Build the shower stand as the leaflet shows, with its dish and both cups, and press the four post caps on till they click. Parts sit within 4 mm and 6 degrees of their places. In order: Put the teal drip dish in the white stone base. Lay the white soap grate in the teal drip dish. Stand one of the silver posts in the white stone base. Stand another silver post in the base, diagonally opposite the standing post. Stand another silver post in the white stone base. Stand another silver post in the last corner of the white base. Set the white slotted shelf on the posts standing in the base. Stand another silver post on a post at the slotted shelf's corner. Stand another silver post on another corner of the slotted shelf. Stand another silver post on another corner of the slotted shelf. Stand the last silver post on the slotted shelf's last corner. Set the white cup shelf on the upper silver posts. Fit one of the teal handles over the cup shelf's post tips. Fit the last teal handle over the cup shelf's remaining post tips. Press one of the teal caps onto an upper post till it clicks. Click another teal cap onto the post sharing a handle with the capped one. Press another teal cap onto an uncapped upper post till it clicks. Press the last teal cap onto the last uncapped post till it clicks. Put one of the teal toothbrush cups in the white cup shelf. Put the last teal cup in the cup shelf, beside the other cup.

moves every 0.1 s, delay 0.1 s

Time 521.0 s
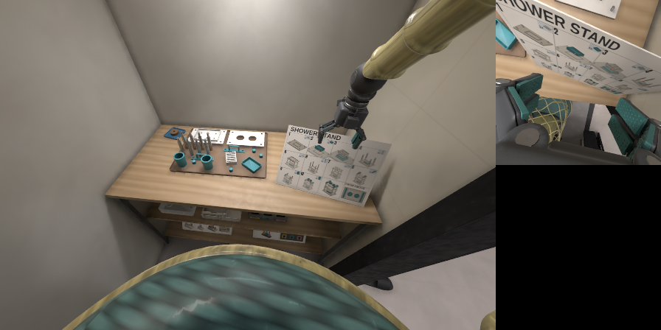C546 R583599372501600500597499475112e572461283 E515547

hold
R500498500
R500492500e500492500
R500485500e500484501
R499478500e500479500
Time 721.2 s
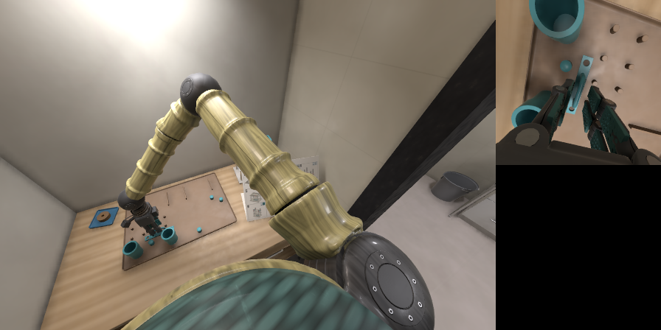C542 R388690342501600500456500590028e466545367 E464543

R500512500e496508499
R500503500e498502499
Re500499500
R500500499501500500472
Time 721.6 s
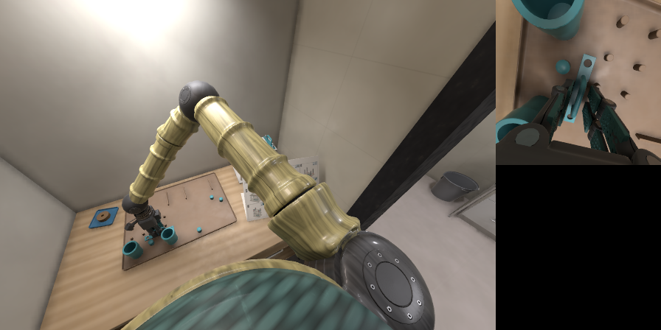C542 R388694342501600500456500590028e465547367 E464543

R500500500
hold
hold
hold
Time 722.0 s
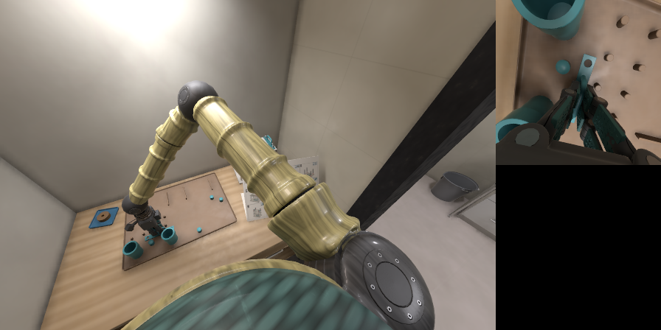C542 R388694342501600501456500590007e465547366 E464543

hold
hold
R500490499
R500478500e509488503
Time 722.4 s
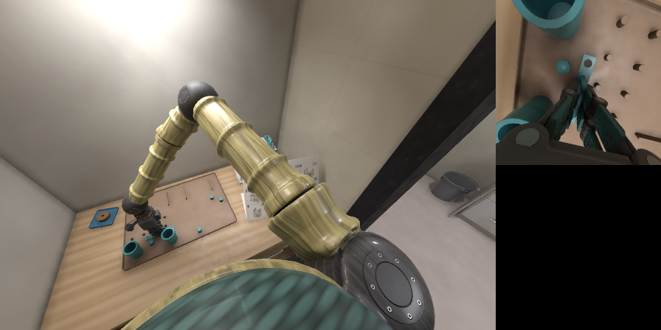C542 R388693342501600501456499590007e465545366 E464543

R500462500
R502449501
R507440507e529461505
R515439515499501500500e540463510
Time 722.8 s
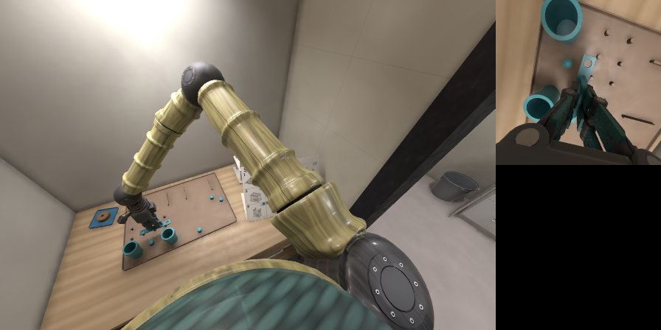C542 R389673344500600501457499590007e474531367 E464543

R526446527499506500500e547465512
R535457536499512500500e551470513
R541468543500517499500e552476513
R544477546500521499500e550481511
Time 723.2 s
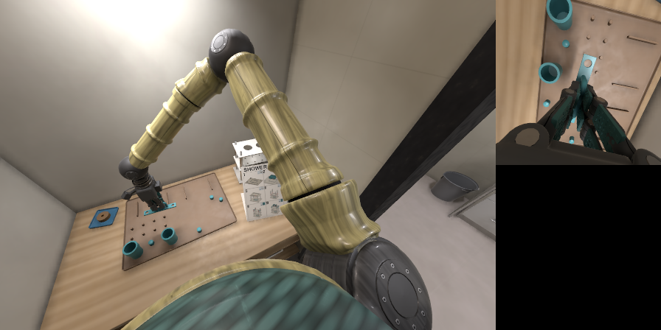C542 R403653358500600501471499596007e495518372 E464543

R545481548500524499500e549483509
R546481549500527499500e549483506
R546482547500528499500e546484503
R545482546500529500500e544485501
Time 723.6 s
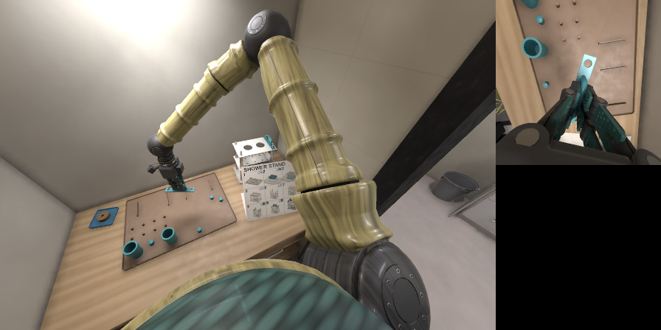C542 R422645378500600501509499600007e516510375 E464543

R546482548500531500500e544486500
R546482548500531499500e542488499
R545482548500530499500e539490497
R545481548500530499500e537491496
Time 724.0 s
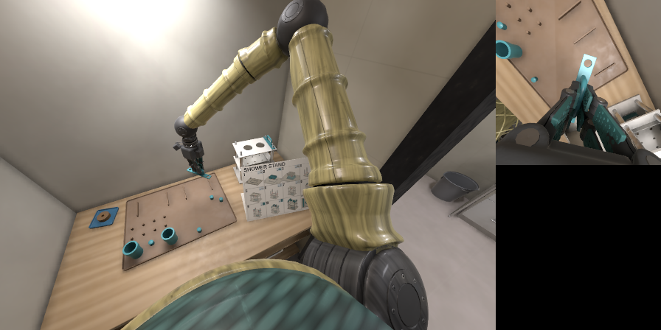C542 R442637399500600500552500585007e535505374 E464543

R545481548500530499500e535492495
R545481547500528499500e532494495
R544482548501526499500e530496496
R544482547501524499500e527498497
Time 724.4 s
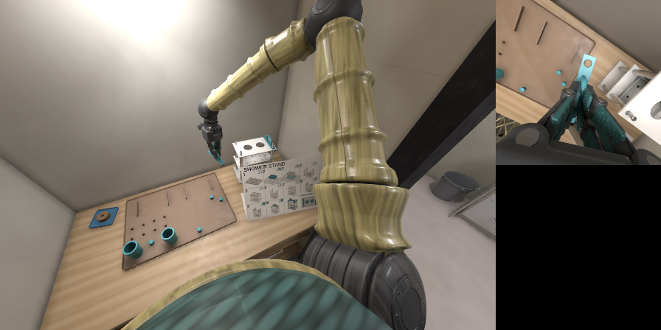C542 R462628420500600500583500556007e551503372 E464543

R542483545500520499500
R538485540500516499500
R531488533501510499500e517503499
R525493527501506500500
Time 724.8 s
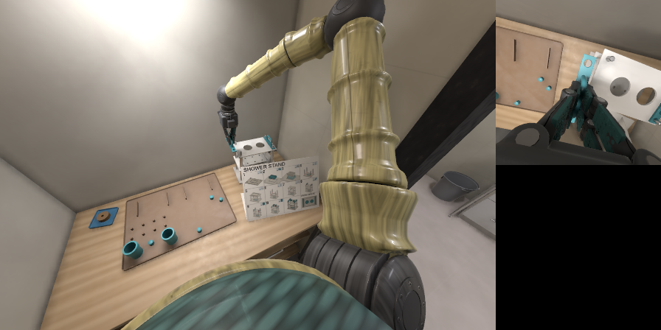C542 R479622437501600500594500534007e561504371 E464543

R519503520
R513513513
R506519507
R501518502
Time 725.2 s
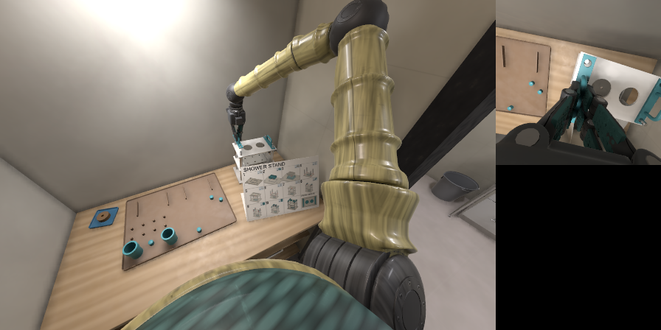C542 R485626444500600500595500532007e563508373 E464543

R499510500
hold
hold
hold
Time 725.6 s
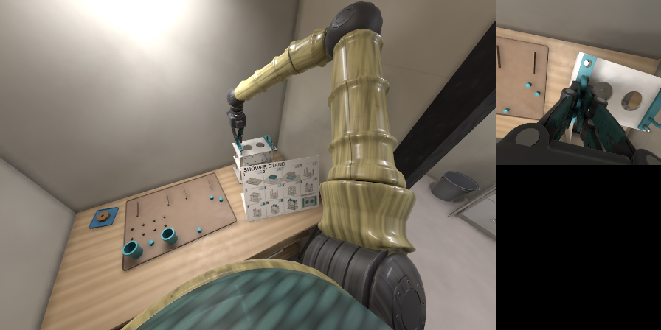C542 R485629444500600501595499532007e562509374 E464543

hold
R500501499
R500503499
R499505499499500501500
R499505499499500502500
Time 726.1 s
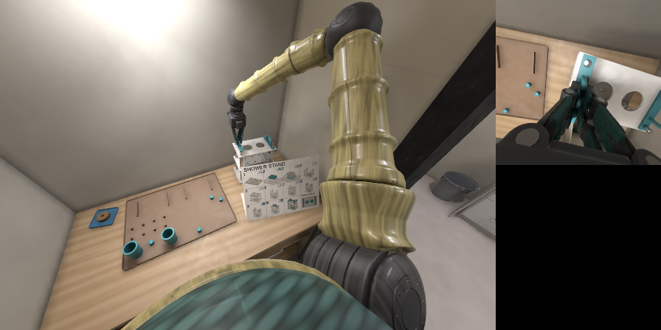C542 R485630444500600500595500532007e562510375 E464543

R500505500
R500504500
R499504499e501505503
R499505499
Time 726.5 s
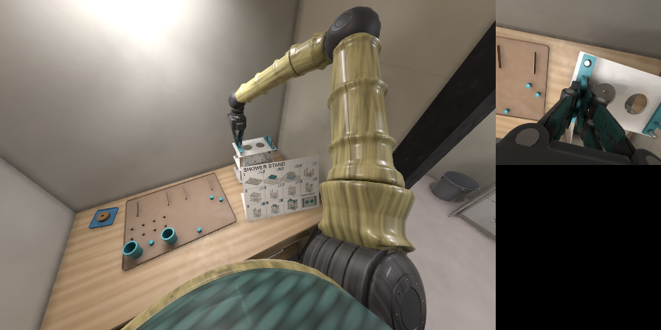C542 R485633444499600500595501532007e563511376 E464543

R500506499
R500506499
R499505499
R499504499
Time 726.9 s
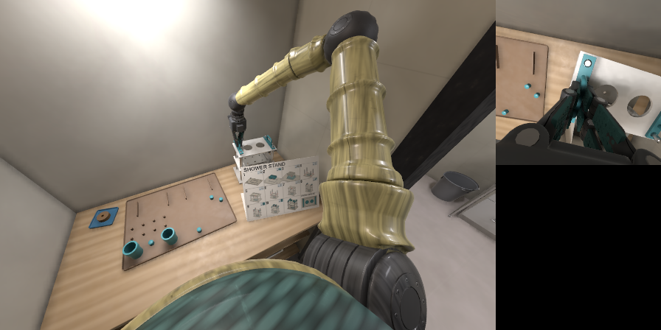C542 R485635444499600500595501532007e562513376 E464543

R500504499
R500505499
R500505500
R500505500
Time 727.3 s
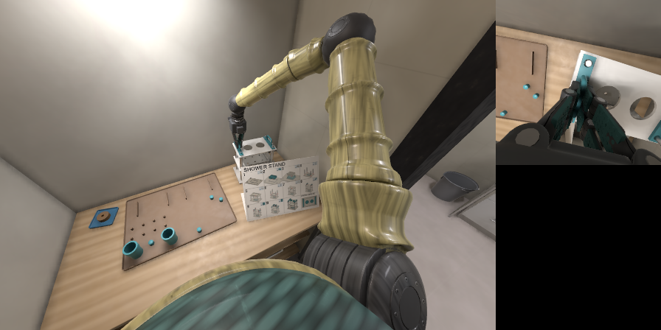C542 R485638444499600500595501532007e562514377 E464543

R499505499
R499506499
R500508499
R500500500
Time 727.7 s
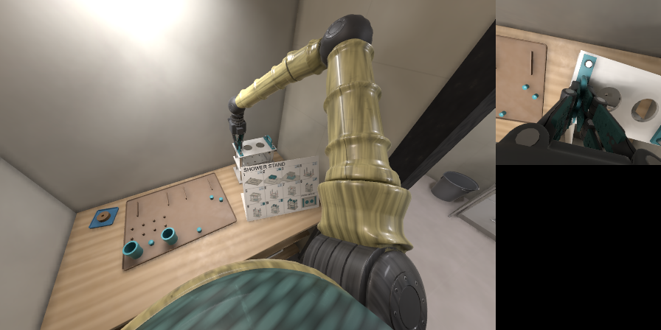C542 R485639444499600500595501532007e561514378 E464543

hold
R500500500
hold
hold
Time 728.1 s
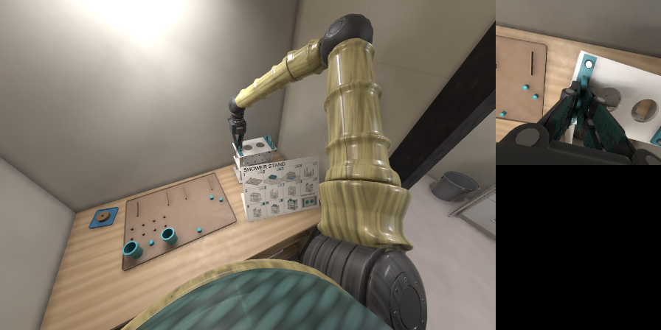C542 R485638444499600499595501532007e561514377 E464543

hold
R500500499500500500520
hold
hold
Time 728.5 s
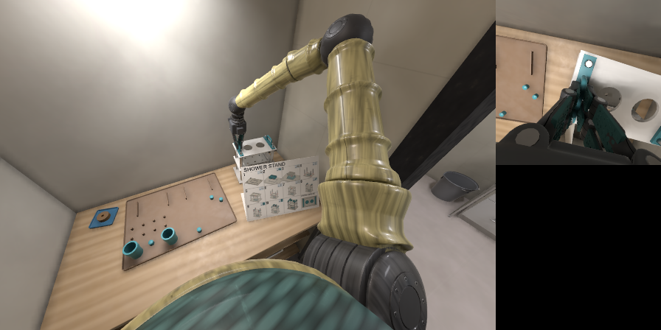C542 R485639444499600499595501532023e561514377 E464543

hold
R499496500
R499487500
R495477495500500500505
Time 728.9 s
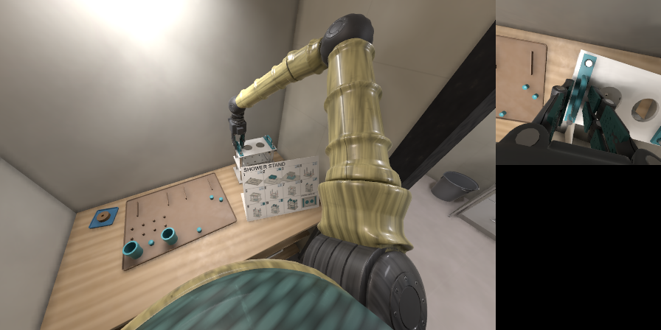C542 R485638444499600499595501532027e562513376 E464543

R486469483
R476473470e494479489
R465491459e482482492
R459509451500500499500e468485495
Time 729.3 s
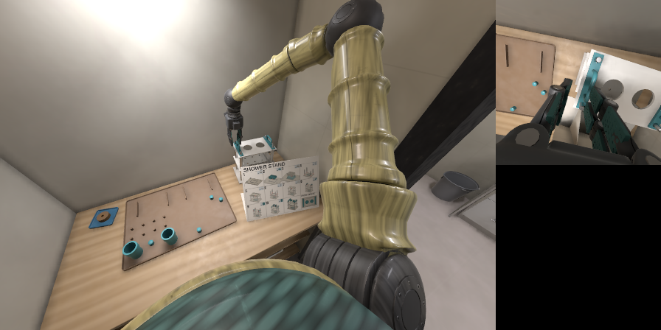C542 R478627435498600500595502532032e558504372 E464543

R457517449500501498500e461487495
R457518449e457489495
R459519449e455491495
R463522453500500500500e456496496
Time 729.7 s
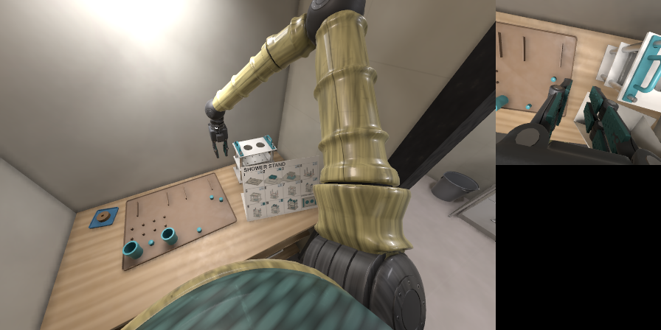C542 R460635413501600500595499531032e539499370 E464543

R470527463e460503499
R478529474500500500500e467508502
R486529482
R491528488
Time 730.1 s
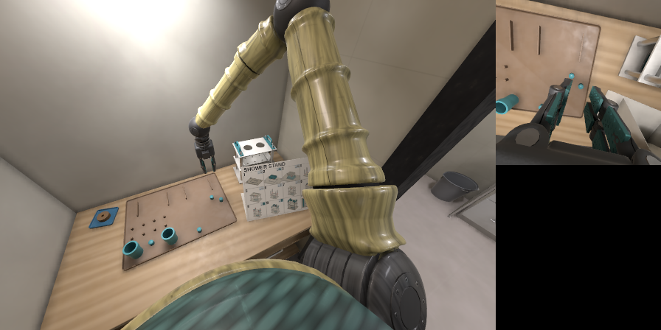C542 R448647399502600501595498531032e523501370 E464543

R494529492
R495530495
R498531497e485519508
R499532498
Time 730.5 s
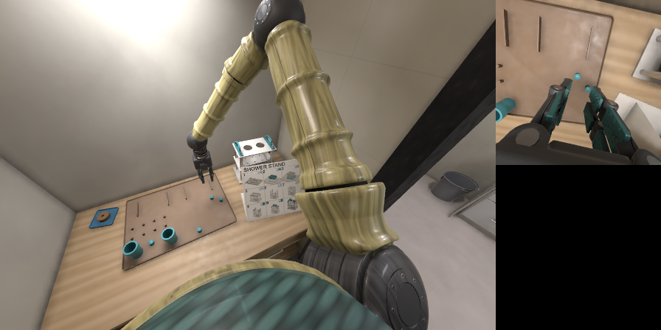C542 R445660396501600501595498531032e515508373 E464543

R500531499
R500531500
R500531500e486521507
R500531500e487521507
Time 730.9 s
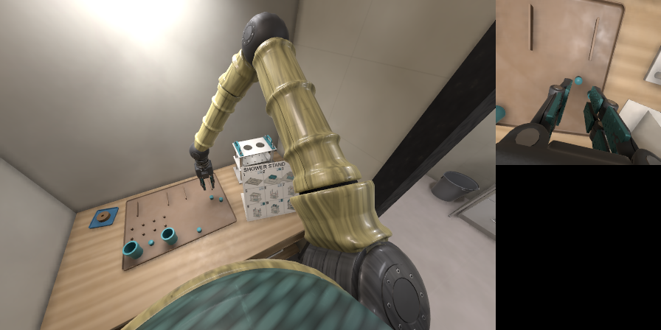C542 R445673396501600501595499531032e508517376 E464543

R501531499e486521506
R501529500
R500525500
R500518499
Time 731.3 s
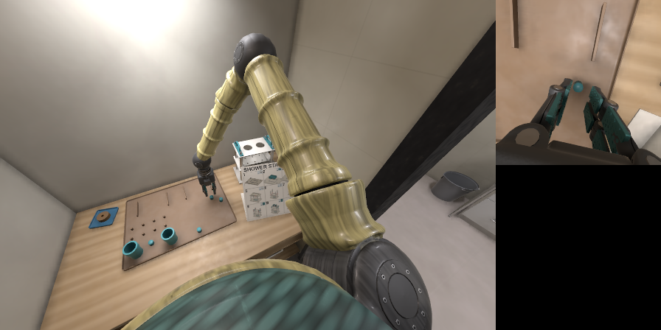C542 R445687395501600501595499531032e502525378 E464543

R500509499
hold
hold
R500507500500501500500
